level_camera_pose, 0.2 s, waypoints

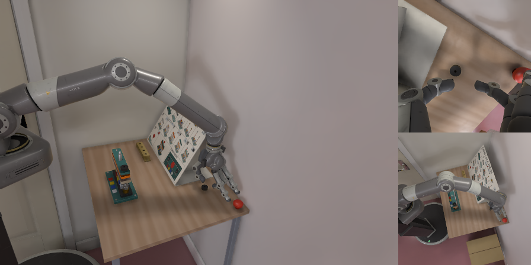R 103 713 895, 0 100 -1, 80 -1 -60, 40, tips 0 -33 158, 30 124 157, 0 30 160, -30 118 163. Base. Camera 1543, 4 46 89, 100 -9 0
R526678474500600499580499440040t500500500i500500500m500500500r500500500 B500500500

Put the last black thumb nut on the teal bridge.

R524680478502600499573498431040t500500499r500503497 B501500500
